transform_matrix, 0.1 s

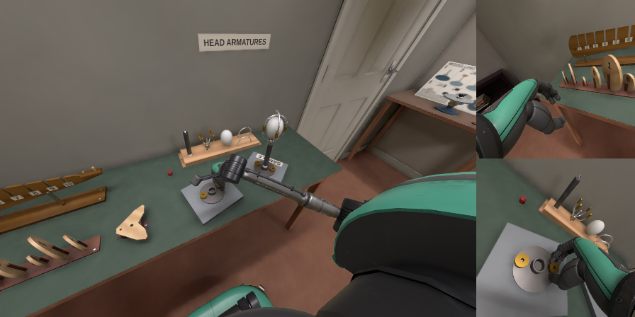R 481 -167 40, 0 0 -100, 100 -8 0, 16, tips 11 28 124, 25 59 125, 7 61 126, -10 43 56, -22 41 51. L 280 577 102, 40 -3 -92, -67 -69 -27, 35, tips 15 -22 124, 24 -72 125, 6 -72 126, -10 -40 66, -22 -39 60. Base. Head -27 38. Camera 128 -39 547, 62 -36 -69, -45 -89 5
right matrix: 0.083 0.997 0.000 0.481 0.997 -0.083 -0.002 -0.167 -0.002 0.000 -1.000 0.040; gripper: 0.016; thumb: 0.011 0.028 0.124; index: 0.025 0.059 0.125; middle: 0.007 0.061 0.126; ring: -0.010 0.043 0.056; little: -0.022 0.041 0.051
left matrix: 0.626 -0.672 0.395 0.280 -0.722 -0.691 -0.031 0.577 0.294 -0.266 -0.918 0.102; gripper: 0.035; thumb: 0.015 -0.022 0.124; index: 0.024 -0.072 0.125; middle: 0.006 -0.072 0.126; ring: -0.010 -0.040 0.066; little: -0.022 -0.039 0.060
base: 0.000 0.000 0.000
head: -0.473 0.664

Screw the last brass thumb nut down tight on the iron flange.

right matrix: 0.087 0.996 -0.001 0.481 0.996 -0.087 -0.003 -0.168 -0.003 -0.001 -1.000 0.040; gripper: 0.002; thumb: 0.019 0.042 0.120; index: 0.023 0.053 0.123; middle: 0.006 0.053 0.122; ring: -0.010 0.044 0.055; little: -0.021 0.041 0.051
left matrix: 0.626 -0.672 0.396 0.280 -0.722 -0.691 -0.031 0.577 0.294 -0.267 -0.918 0.102; little: -0.021 -0.039 0.059
